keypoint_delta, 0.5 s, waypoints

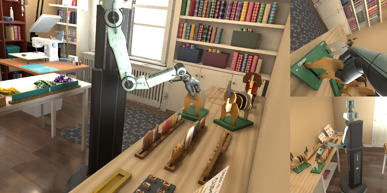R 408 473 1546, 45 87 -18, 50 -8 86, 2, tips 15 43 147, 33 63 150, 5 65 149, -14 52 67. Base. Camera 632, 3 31 95, 99 -11 0

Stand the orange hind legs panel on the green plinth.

R503496503498499497495500489t510527489i495485494m501488494r500500500 B500500500
